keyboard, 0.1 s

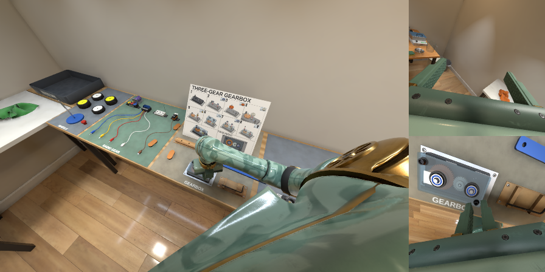R 14 579 272, 0 100 -1, 99 0 13, 16. L -637 30 -252, -97 7 -22, -23 -29 93, 110. Base. Head -31 48. Camera 639, 0 75 66, 100 0 0

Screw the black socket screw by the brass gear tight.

R> z6
